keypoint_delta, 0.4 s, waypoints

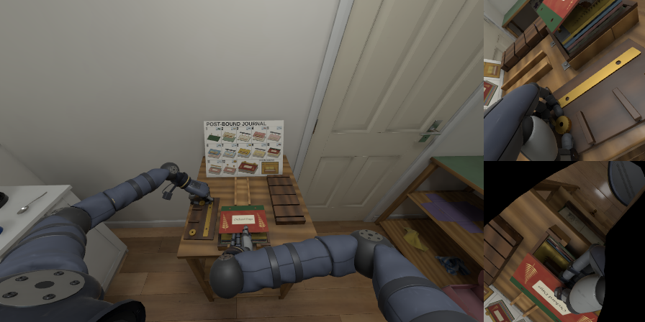R 15 527 276, 3 22 97, 22 95 -22, 0, tips 16 40 124, 21 53 126, 3 50 124, -13 47 121, -28 49 109. L -181 627 455, 0 100 0, -100 0 0, 16, tips 17 -24 106, 17 -67 108, 6 -43 72, -10 -41 64, -21 -39 58. Base. Camera 632, 0 63 78, 100 0 0

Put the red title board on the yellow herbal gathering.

R500513500501499500501499500t502536479i498473486m501492496r501496498l500500500 L500488500495500499505500499t499502500i499495500m500500502r500500501l500500500 B500500500
